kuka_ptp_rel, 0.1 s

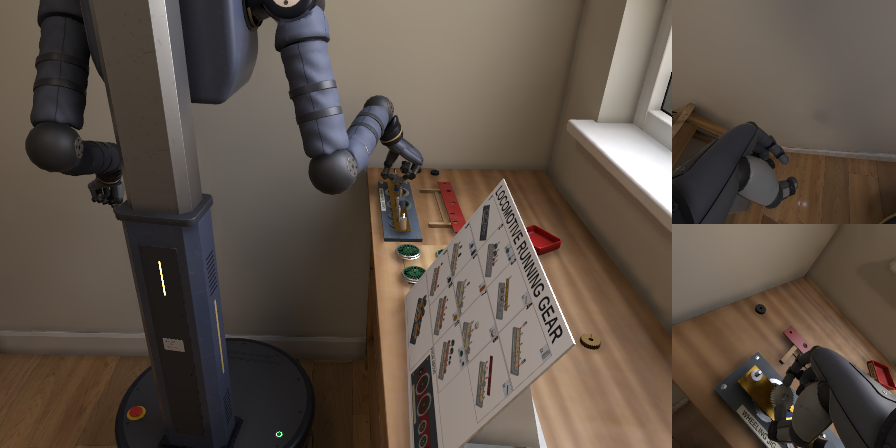R joints -22 16 19 117 -2 -80 59, 328 -436 804, 0 15 -99, 40 -91 -13, 16, tips 16 22 107, 18 61 109, 7 45 63, -10 43 56, -22 42 51. L joints -46 -8 11 114 -27 -39 50, 204 317 706, 0 0 -100, -70 -72 0, 10, tips 15 -29 124, 15 -64 126, 6 -44 74, -10 -40 66, -22 -39 59. Torso joints 780. Base. Camera -1017 -492 1418, 86 14 -49, 17 -99 1

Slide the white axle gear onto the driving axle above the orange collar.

R: PTP_REL {A1 0.00, A2 -0.08, A3 -0.07, A4 -0.33, A5 -0.11, A6 0.35, A7 0.04}
R: GRIP(0.9)
